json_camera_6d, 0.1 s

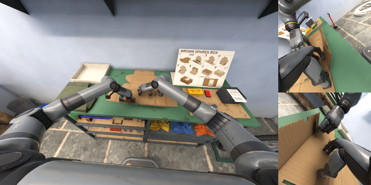R 50 15 757, 1 49 87, -99 -15 9, 64, tips 15 7 123, 27 88 124, 6 86 125, -16 87 121. L -91 68 719, -1 64 77, -100 4 -4, 28, tips 17 -16 108, 27 -76 109, 6 -44 75, -13 -40 67. Base. Head 4 50. Camera 608, 0 -64 -76
{"right": {"position": [0.050, 0.015, 0.757], "rotation": [-0.171, 0.860, -0.482, -0.985, -0.146, 0.089], "gripper": 0.064, "thumb": [0.015, 0.007, 0.123], "index": [0.027, 0.088, 0.124], "middle": [0.006, 0.086, 0.125], "ring": [-0.016, 0.087, 0.121]}, "left": {"position": [-0.091, 0.068, 0.719], "rotation": [0.058, 0.768, -0.638, -0.998, 0.041, -0.041], "gripper": 0.028, "thumb": [0.017, -0.016, 0.108], "index": [0.027, -0.076, 0.109], "middle": [0.006, -0.044, 0.075], "ring": [-0.013, -0.040, 0.067]}, "base": [0.000, 0.000, 0.000], "head": [0.071, 0.874]}

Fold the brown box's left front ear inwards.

{"right": {"position": [0.054, 0.032, 0.771], "rotation": [-0.158, 0.853, -0.498, -0.987, -0.120, 0.107], "gripper": 0.062, "thumb": [0.017, 0.008, 0.123], "index": [0.027, 0.085, 0.125], "middle": [0.006, 0.086, 0.125], "ring": [-0.017, 0.087, 0.121]}, "left": {"position": [-0.089, 0.070, 0.720], "rotation": [0.055, 0.765, -0.642, -0.998, 0.040, -0.039], "gripper": 0.028, "thumb": [0.017, -0.016, 0.107], "index": [0.027, -0.078, 0.108], "middle": [0.006, -0.044, 0.075], "ring": [-0.013, -0.040, 0.067]}, "base": [0.000, 0.000, 0.000], "head": [0.071, 0.874]}
